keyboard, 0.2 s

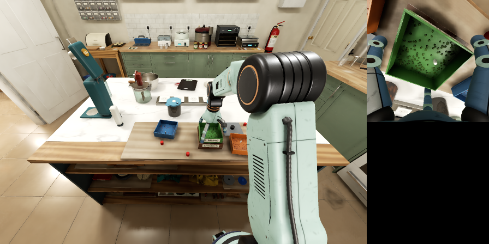R 143 538 522, 0 100 -1, -100 0 3, 142, tips 0 -87 144, 75 43 144, -75 43 144. Base. Camera 629, 0 67 74, 100 0 0

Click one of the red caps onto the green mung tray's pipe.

> a1 r23 s1 x1
